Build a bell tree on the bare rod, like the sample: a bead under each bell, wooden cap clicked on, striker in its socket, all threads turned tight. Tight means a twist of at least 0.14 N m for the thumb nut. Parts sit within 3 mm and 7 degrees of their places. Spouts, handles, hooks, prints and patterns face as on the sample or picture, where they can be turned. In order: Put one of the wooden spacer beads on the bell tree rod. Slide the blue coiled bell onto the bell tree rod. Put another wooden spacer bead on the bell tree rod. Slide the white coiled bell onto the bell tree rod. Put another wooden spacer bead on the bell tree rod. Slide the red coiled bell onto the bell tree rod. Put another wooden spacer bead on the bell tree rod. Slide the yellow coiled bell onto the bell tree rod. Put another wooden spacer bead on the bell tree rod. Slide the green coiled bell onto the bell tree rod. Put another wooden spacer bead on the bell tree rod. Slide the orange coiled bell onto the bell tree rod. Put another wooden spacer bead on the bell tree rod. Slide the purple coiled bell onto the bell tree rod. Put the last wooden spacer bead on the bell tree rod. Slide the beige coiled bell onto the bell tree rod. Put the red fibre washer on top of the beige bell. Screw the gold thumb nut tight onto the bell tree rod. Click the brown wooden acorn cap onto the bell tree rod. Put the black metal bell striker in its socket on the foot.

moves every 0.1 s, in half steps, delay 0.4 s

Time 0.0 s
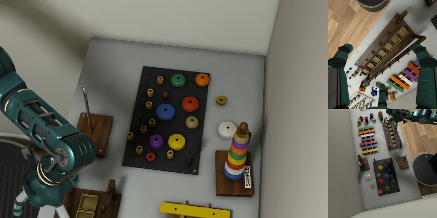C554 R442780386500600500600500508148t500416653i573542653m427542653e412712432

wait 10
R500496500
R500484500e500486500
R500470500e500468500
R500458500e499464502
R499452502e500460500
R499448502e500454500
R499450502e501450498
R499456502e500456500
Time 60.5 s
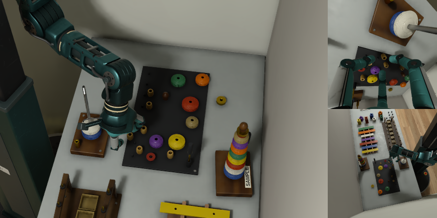C554 R477811461506597525526474593040t500471652i524514653m476514652e425745502

R528516587486514505500
R517514577493510502500
R508510556499506502500
R503506532
R502502514
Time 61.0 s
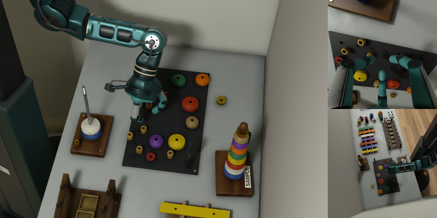C554 R490816483501600502544498590040t500471652i524514653m476514652e433744508

hold
hold
R500500500
R500502500t500502501i497498500m502499501
R499514502t500504501i495497500m503498501
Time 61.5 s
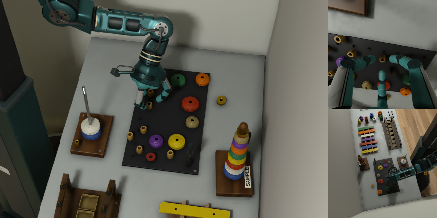C554 R492818494500600500547500588040t500471652i524514653m476514652e436743511

R499528502t500505500m504498500
R500534500t500506500i495497500m505497500
R500530500t500506500i495497500m505497500
R500518500t500506500i495497500m505497500
R500508500t500506500i495497500m505497500
Rt500506500i495497500m505497500
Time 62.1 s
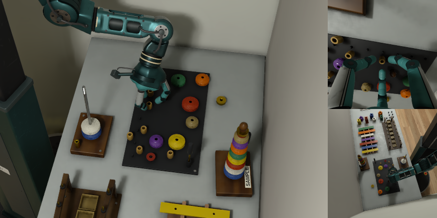C554 R491821494500600500547500588033t500475653i521512653m478513653e437742511

Rt500506500i495497500m505497500
Rt500506500i495497500m505497500
Rt500503498i496497497m504497497
Rt500506496i491495495m509495495
Rt500508495i489494493m511494493
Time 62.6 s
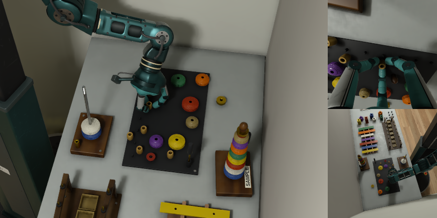C554 R492826494500600500547500588017t500484653i514508653m485509653e439742511

hold
hold
R500484500
R498466499
R494440495500496500500
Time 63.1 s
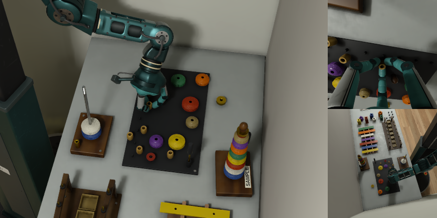C554 R491826494500600500547500588013t500486653i512507653m486508653e439742511

R487418491500492500500
R476406485500488500500
R465404479500486500500
R457406474500484500500
R453408470499484502500
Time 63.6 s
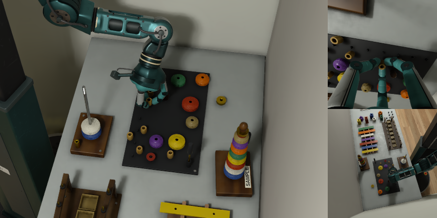C554 R491819493500600500546500589013t500486653i512507653m486508653e436743511

R449412468499482502500
R446416465500482503500
R441422462500482503500
R436424458499482502500
R430432456500484500500
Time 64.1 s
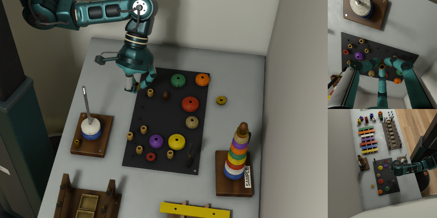C554 R482793488501600500534500594013t500486653i512507653m486508652e423745511

R426442455500486500500
R428460457499488502500
R436474463499490502500
R453488473
R471496481
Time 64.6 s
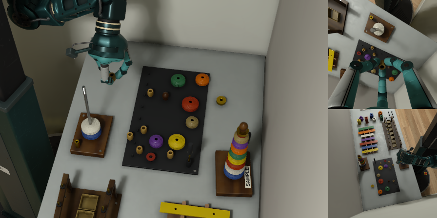C554 R466773477500600501519499598013t500486653i512507653m486508652e414746512

R486500492
R497500498
hold
hold
R498506499
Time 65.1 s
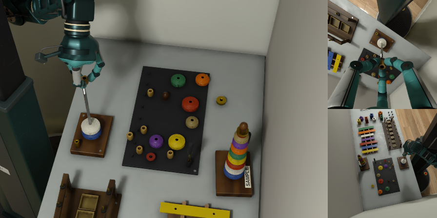C554 R451766469500600501512499599013t500486653i512507653m486508652e408746516

R498510499
R498514499
R500518500
R499522502
R500526500
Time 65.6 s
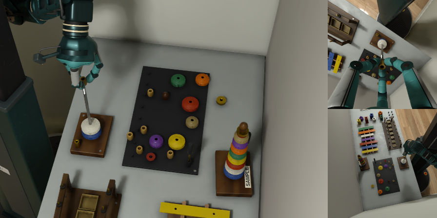C554 R451766469500600500512500599013t500486653i512507653m486508652e407746516

R500536497508500499500
R500546497517500497500
R499550494525500496500
R500546493532500497500
R499542492535500496500
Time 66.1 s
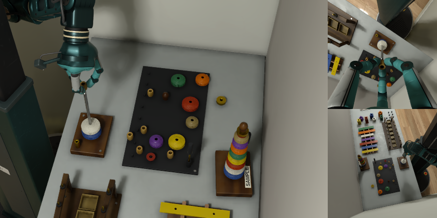C554 R450771468500600500512500599013t500486653i512507653m486508652e404745518

R499542492535500496500
R499546492535500496500
R500552493532500497500
R501560496520500497500
R500568497510500497500t500504498i490495494
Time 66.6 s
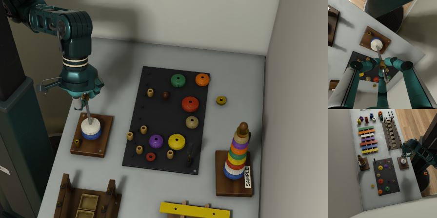C554 R450784468503597525512475596013t500486652i512507653m486508653e409746516

R500570500
R500564500i489495495
R500546500i489496495
R501530498t500504499i489496495m513493493
R500514500i489496494
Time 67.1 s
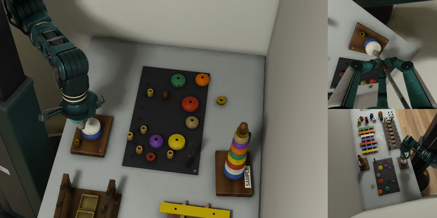C554 R450799467506588547511453588012t500488651i512507653m485509653e414746511

R500504500t500503499i489496494
Ri489497494m513493493
Ri489497494m513493493
Rt500502499i491498496m510495495
R500502500t500501500i497499499m503498499
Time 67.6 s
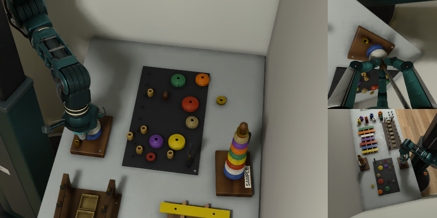C554 R450810467506588547510453588012t500488651i512507653m485509653e413746511

R501502498t500499500i501500500m499500500
R501498498t500499500m499501500
R501492498t500498500i501501500m499501500
Rt500497500i502501499m498501499
Rt500493500i506504499m496502499
Rt500490501i508505500m494503499
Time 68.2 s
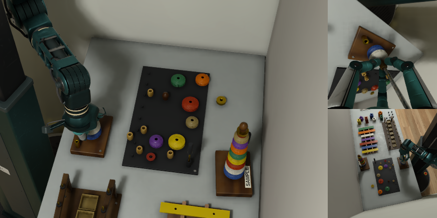C554 R450810467506588547511453588015t500487651i513508653m483510654e413746511

Rm496502499
Rt500495501m498501500
R500500497t500497501i503501500m498501500
R498496489t500492500i506504500m494503500
R498494479t500487500i511506500m489506500
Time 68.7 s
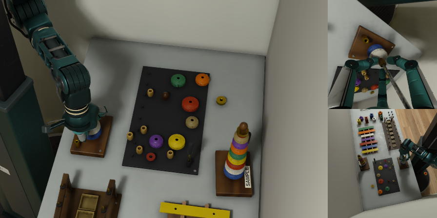C554 R450809467506588547511453588029t500478652i520511652m479512653e414746511

R498490469t500483500i514508500m486508500
R501488461t500487500i512507500m488507500
R516488462499498502500t500492500
R531490468496496502500
R551494478493492500500
